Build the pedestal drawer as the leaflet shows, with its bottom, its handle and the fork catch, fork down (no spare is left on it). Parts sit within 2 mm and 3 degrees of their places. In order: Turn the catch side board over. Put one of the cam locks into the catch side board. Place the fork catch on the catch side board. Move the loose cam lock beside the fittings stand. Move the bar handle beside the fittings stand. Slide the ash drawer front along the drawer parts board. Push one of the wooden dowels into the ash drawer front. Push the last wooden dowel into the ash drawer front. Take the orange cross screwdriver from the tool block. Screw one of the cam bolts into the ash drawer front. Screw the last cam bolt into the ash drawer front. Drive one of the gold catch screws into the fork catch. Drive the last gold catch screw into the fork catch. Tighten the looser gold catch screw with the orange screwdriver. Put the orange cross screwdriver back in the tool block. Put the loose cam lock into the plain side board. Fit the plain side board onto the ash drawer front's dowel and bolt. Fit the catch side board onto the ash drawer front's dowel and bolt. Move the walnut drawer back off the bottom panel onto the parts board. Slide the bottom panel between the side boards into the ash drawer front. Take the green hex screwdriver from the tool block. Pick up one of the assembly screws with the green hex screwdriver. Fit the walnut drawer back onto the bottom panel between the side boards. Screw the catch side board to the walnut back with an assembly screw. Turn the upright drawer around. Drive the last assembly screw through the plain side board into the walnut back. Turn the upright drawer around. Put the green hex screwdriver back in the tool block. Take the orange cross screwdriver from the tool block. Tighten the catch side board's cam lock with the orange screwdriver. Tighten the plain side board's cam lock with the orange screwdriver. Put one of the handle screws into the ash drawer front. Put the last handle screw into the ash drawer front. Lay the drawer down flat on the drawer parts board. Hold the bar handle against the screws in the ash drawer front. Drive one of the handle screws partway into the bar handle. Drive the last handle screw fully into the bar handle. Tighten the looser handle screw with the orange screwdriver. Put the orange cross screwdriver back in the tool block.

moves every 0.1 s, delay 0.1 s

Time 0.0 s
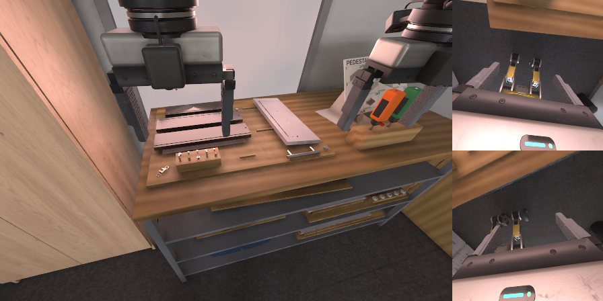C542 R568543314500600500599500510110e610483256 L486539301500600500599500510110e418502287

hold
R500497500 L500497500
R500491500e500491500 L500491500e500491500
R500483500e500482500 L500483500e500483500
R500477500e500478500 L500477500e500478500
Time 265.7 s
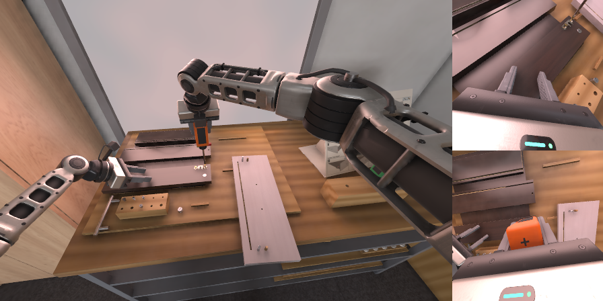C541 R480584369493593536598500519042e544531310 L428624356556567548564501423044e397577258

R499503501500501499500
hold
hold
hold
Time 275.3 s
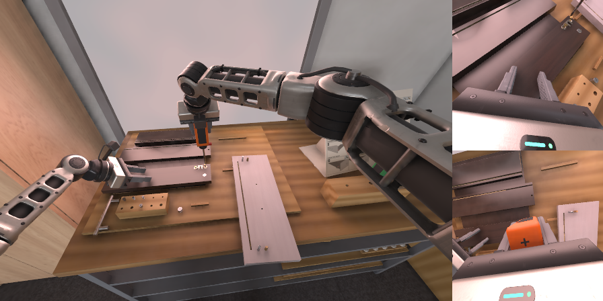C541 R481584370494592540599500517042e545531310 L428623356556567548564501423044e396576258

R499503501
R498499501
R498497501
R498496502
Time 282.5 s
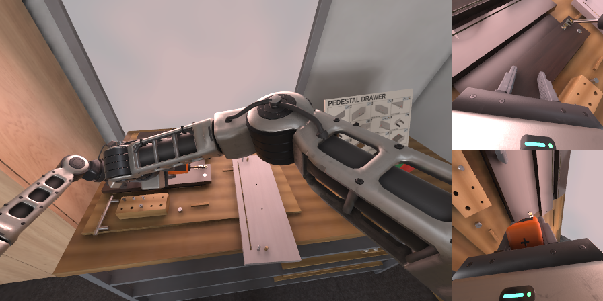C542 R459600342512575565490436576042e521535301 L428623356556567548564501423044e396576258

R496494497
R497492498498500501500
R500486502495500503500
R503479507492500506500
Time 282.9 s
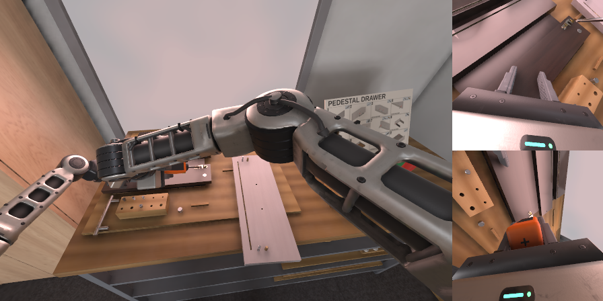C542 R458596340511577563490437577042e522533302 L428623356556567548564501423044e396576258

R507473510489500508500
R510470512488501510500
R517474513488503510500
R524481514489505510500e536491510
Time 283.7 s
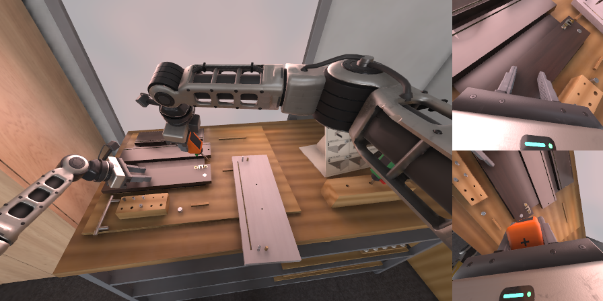C542 R477579350492592538518464591042e553527310 L428623356556567548564501423044e396576258

R539493516492511510500e541504499
R539493516492511510500e538505497
R539493516492511510500e536503495
R539494516492511510500e535505493
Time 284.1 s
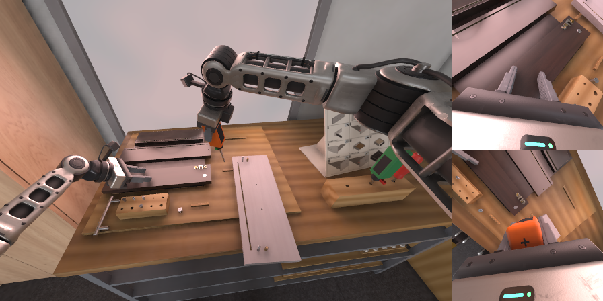C542 R493576356483594530536478591042e567529310 L428623356556567548564501423044e396576258

R537493516492511510500e531504492 Le502500500
R534494515493510509500e526504492
R526495512495508507500e518503494
R516497508496505504500e512501495
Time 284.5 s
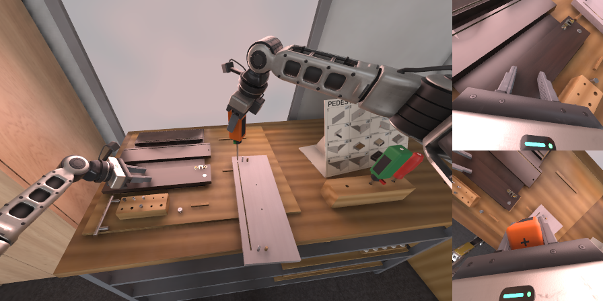C542 R509573362473594523553495585042e580531307 L428624356556567548564501423044e396576258

R507498504
R501500502
hold
hold
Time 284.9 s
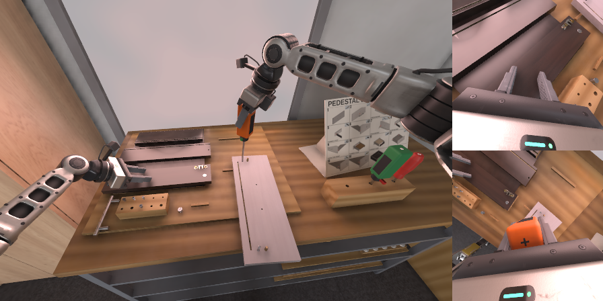C542 R514572364470593521556500583042e583531306 L428624356556567548564501423044e396576258

R491502502
R481503503
R467505505
R457507507
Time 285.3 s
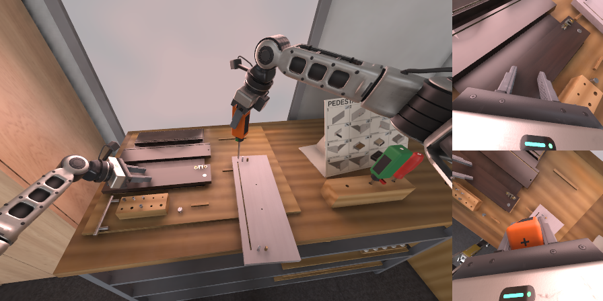C542 R509573365471593521556500583042e580531307 L428624356556567548564501423044e396576258

R451508507
R450508507
R455509507e457499503
R463510506
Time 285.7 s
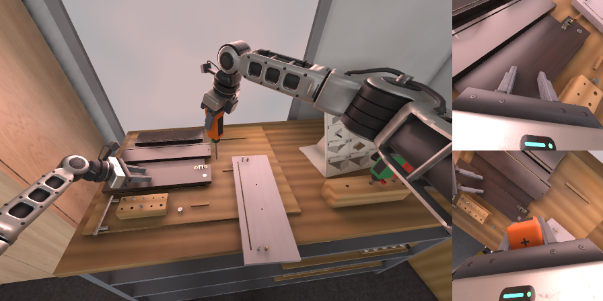C542 R486577367471593520556500583042e557532311 L428623356556567548564501423044e396576258

R474510505
R483512503
R491510502
R495506502
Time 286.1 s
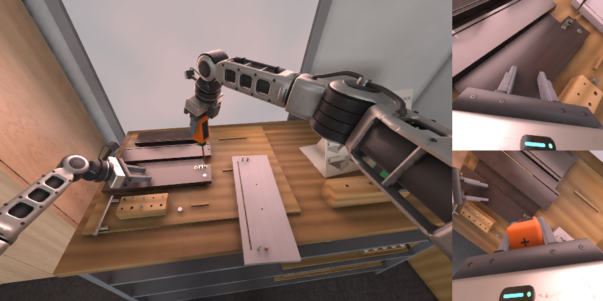C542 R478581368471593520556500583042e548533310 L428623356556567548564501423044e396576258

hold
R499501502
hold
hold
R500501501
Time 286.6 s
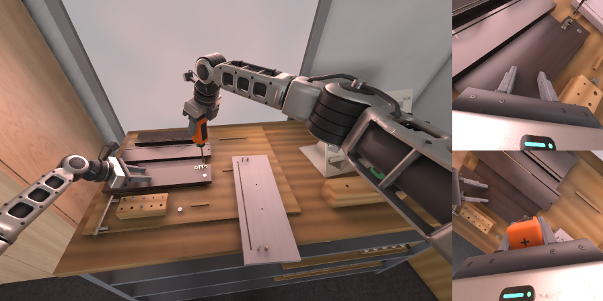C542 R477582369470593521556499583042e547534310 L428623356556567548564501423044e396576258

R500503501
R500505501499501501500
R501506500
R501506500500500500500
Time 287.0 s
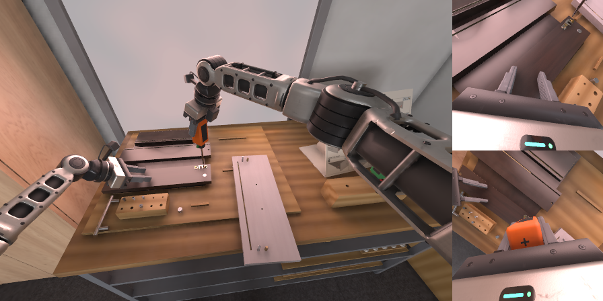C542 R477584368470593520557501582042e548535310 L428623356556567548564501423044e396576258

R500506501
R499505501
R499504501
R499503500
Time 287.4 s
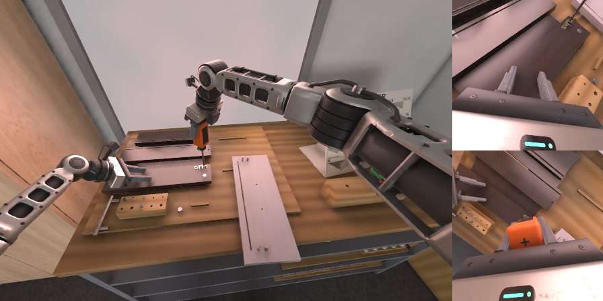C542 R478586368470593521557500582042e548536310 L428623356556567548564501423044e396576258

R500502499
hold
R501500500
R501500499
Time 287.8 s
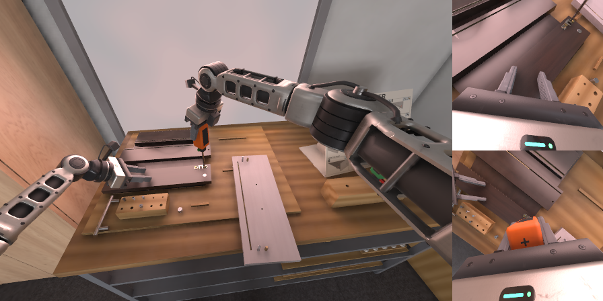C542 R478586368470593521557500582042e549537310 L428623356556567548564501423044e396576258

R502500500
R502500501
R501500501
R500497500
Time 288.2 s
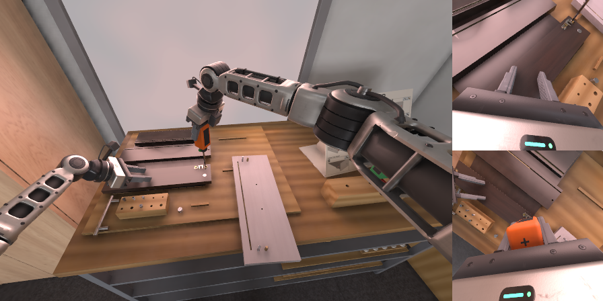C542 R479586367470593521557500582042e551537310 L428623356556567548564501423044e396576258

R499495501
R499493502
R499492501
R499493501
